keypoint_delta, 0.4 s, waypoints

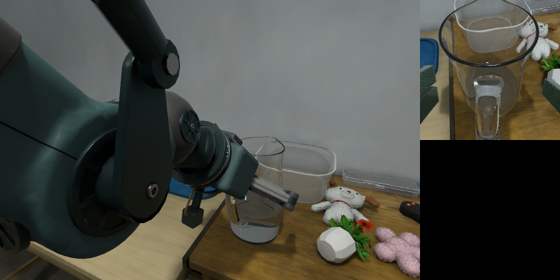R 83 273 436, 46 63 63, 78 5 -62, 162. Camera 1297, 0 36 93, 100 1 0

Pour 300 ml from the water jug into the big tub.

R492543487520436528520452529
